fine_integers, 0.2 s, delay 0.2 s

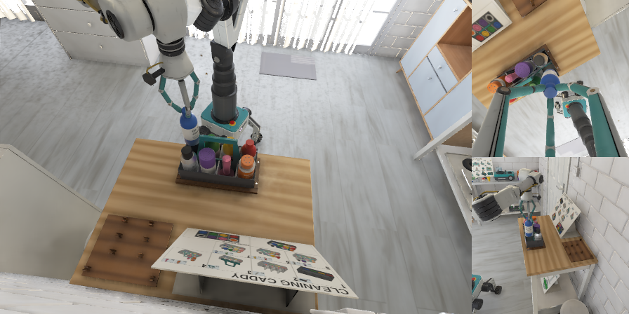R 220 -593 272, -1 2 -100, -78 63 2, 22, tips 0 -18 198, 15 9 198, -15 9 198. Base. Camera 575 -955 782, -24 48 -84, 87 48 3
21976,-59311,27246,13474,-28350,-317,2241,0,-1764,19787,1542,894,19831,-1507,861,19820,0,0,0

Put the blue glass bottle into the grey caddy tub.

21914,-59241,24658,13481,-28358,-325,757,0,-106,19239,-624,-511,18883,636,-452,18886,8,9,1
